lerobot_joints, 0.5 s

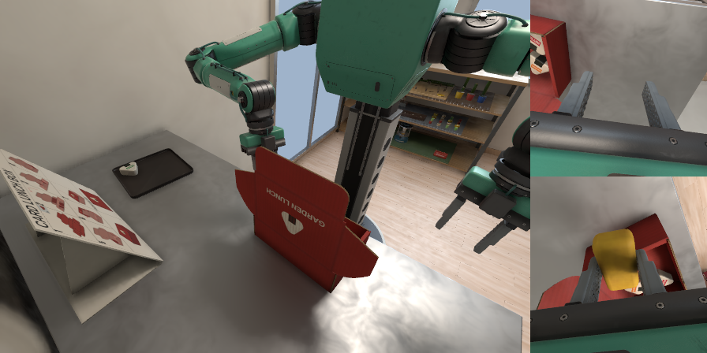R joints 71 31 -83 110 72 -77 7, 525 -29 142, 8 25 -97, -94 33 0, 40. L joints 63 87 -72 125 83 -69 37, 454 412 185, 20 -14 -97, 4 99 -13, 60. Torso joints 726. Base. Camera 940 350 570, -58 -54 -62, -68 73 0
{"right_j1.pos": 71.2, "right_j2.pos": 30.9, "right_j3.pos": -83.2, "right_j4.pos": 109.6, "right_j5.pos": 72.1, "right_j6.pos": -77.5, "right_j7.pos": 7.0, "right_grip.pos": 36, "left_j1.pos": 63.1, "left_j2.pos": 87.2, "left_j3.pos": -72.1, "left_j4.pos": 124.9, "left_j5.pos": 82.9, "left_j6.pos": -69.2, "left_j7.pos": 36.6, "left_grip.pos": 54, "t1.pos": 725.8, "forward.pos": 0.0, "left.pos": 0.0, "turn_left.pos": 0.0}

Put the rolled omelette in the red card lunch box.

{"right_j1.pos": 71.3, "right_j2.pos": 16.0, "right_j3.pos": -85.2, "right_j4.pos": 98.8, "right_j5.pos": 73.5, "right_j6.pos": -77.1, "right_j7.pos": -5.5, "right_grip.pos": 36, "left_j1.pos": 63.2, "left_j2.pos": 87.2, "left_j3.pos": -72.1, "left_j4.pos": 125.0, "left_j5.pos": 82.9, "left_j6.pos": -69.3, "left_j7.pos": 36.7, "left_grip.pos": 54, "t1.pos": 725.7, "forward.pos": 0.0, "left.pos": 0.0, "turn_left.pos": 0.0}
